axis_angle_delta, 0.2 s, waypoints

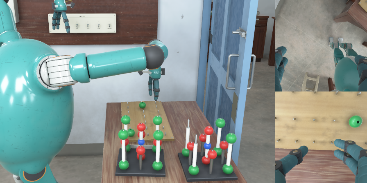R 525 -162 110, -1 0 -100, 48 88 0, 50, tips 0 -34 145, 12 33 147, -12 33 147. L 294 326 389, 0 0 -100, 0 -100 0, 126, tips 0 75 145, 12 -74 147, -12 -74 147. Base. Camera -439 -1275 657, 58 74 -34, 79 -61 1

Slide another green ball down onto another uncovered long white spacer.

right position: 0.6 4.7 -2.2; rotation: 0.46 -0.88 0.08 0.3; gripper: 5.0; thumb: 0.0 0.0 0.0; index: 0.0 0.0 0.0; middle: 0.0 0.0 0.0
left position: 0.0 0.0 0.0
base: 0.0 0.0 0.0
